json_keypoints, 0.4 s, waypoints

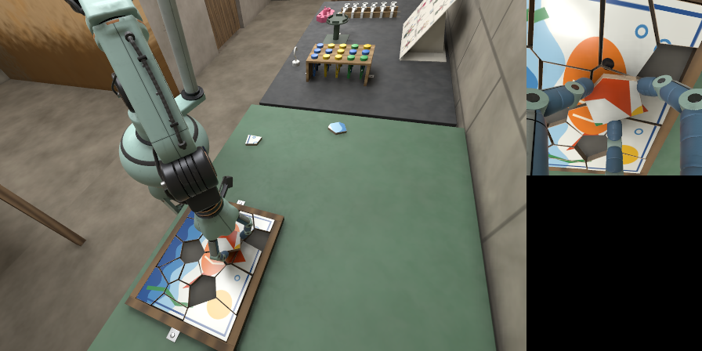R 409 -181 52, 0 1 -100, 99 -13 0, 52, tips 0 -33 146, 30 18 146, -31 18 146. Base. Camera 696 -305 596, -46 46 -76, 80 58 -14
{"arm": {"points": [408.4, -182.3, 172.3, 372.8, -176.1, 52.3, 444.6, -185.2, 52.3], "thumb": [0.0, -32.6, 146.3], "index": [29.6, 17.6, 145.9], "middle": [-30.5, 18.1, 145.9]}, "base": [0.0, 0.0, 0.000]}

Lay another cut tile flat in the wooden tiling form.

{"arm": {"points": [422.6, -286.4, 162.4, 393.8, -286.1, 42.5, 451.2, -285.8, 42.4], "thumb": [0.0, -24.1, 143.6], "index": [19.4, 11.2, 142.6], "middle": [-20.8, 11.6, 142.4]}, "base": [0.1, 0.0, 0.000]}
